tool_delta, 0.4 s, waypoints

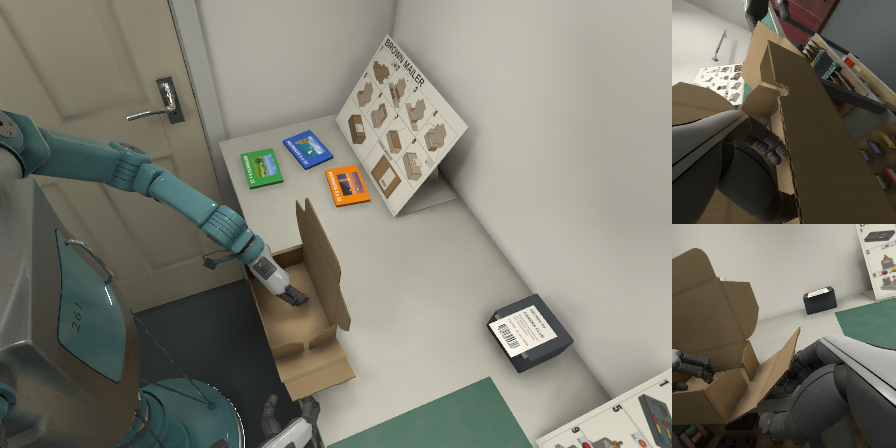R -74 880 255, -17 49 85, 97 -5 22, 36, tips 15 21 124, 21 72 125, 4 73 125. L -85 904 504, 36 90 23, -63 6 77, 48, tips 11 -19 124, 19 -84 125, 4 -81 125. Base. Camera 1781, 2 79 61, 100 -2 0

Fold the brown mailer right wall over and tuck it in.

R526513500511483485501t500500500i500502500m500500500 L505507514497501501507t504507501i502502500m500498500
